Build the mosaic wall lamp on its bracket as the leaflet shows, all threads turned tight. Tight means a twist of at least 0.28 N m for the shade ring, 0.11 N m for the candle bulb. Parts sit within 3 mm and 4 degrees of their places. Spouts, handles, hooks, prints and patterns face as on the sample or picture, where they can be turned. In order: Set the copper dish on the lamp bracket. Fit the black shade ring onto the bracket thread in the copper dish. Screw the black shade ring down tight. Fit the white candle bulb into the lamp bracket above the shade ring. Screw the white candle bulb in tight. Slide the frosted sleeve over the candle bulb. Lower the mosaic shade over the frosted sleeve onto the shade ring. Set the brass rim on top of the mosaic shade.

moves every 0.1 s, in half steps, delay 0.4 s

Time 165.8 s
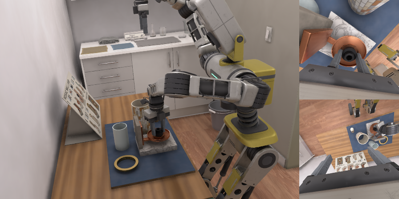C525 R489561589500600500515500401110e548540613 L498669520500600500594500534042e517585457

L500500504500604500500
L500500504502604499500
L502500503502606499500e500508496
L502500503500606500500
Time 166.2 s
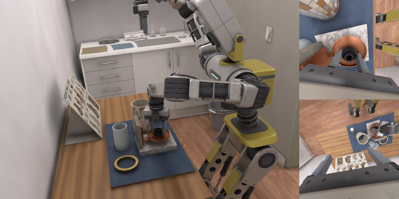C525 R489561589500600500515500401110e548540613 L498669520500600499586500450042e516587456

L502500503500604500500
L502500503502604499500
L501500502500606500500
L501500502500606500500
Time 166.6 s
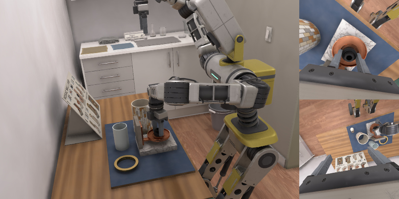C525 R489561589500600500515500401110e548540613 L498669520500600500526500403042e516590455

L501500502499604498500e500502500
L501500502499604498500
L501500502500582500500
L501500502500540500500
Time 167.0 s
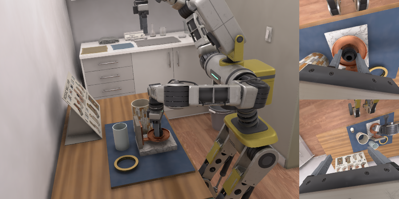C525 R489561589500600500515500401110e548540613 L498669520500600500451500413042e516592454

hold
hold
L500500500502500499513
hold
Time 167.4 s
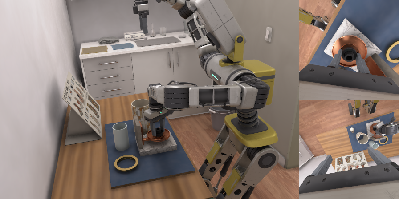C525 R489561589500600500515500401110e548541613 L498669520500600500417500444042e516593454

hold
hold
L500500500498492501500
L500500500498456501500
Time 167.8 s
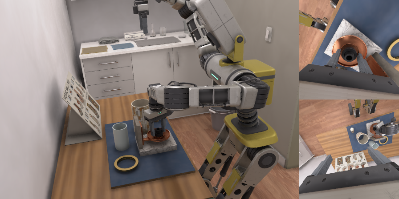C525 R489561589500600500515500401110e548541613 L498669520500600500417500445055e516593453

L500500500500418500500
L500500500502398499500
L500500500500394500500e500486504
L500500500500396500500
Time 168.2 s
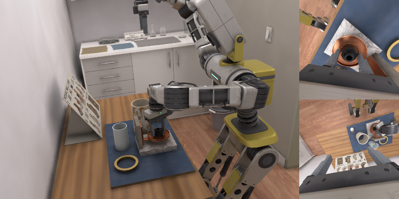C525 R489561589500600500515500401110e548541613 L498669520500600500425500434055e516593454

L500500500500396500500
L500500500500394500500
L500500500500394500500
L500500500500396500500e502486503
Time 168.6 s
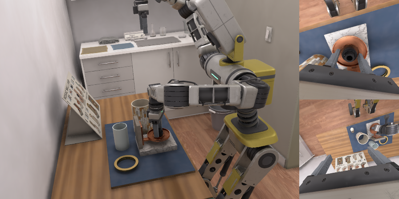C525 R489561589500600500515500401110e548540613 L498669520500600500491500400055e516591454

L502500499500396500500
L500498500500394500500
L500500500500394500500
L500500500500394500500e503482508
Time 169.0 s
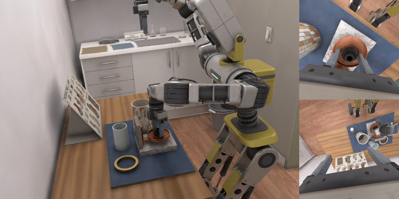C525 R489561589500600500515500401110e548540613 L498669520500600500571500430055e516589455

L500500500500396500500
L500500500500396500500
L500500500500394500500
L500500500500394500500
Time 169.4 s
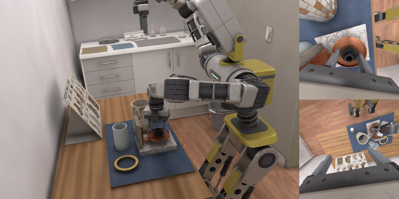C525 R489561589500600500515500401110e548540613 L498669520500600500600500491055e516586456

L500500500500396500500e503482512
L500500500500396500500
L500498500500394500500
L500500500500394500500
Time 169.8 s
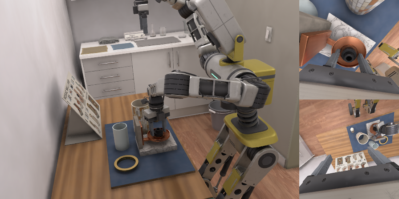C525 R489561589500600500515500401110e548540613 L498669520500600500571500571055e517583458

L500500500500396500500
L500500500500396500500e506474517
L500500500500394500500
L500500500500394500500
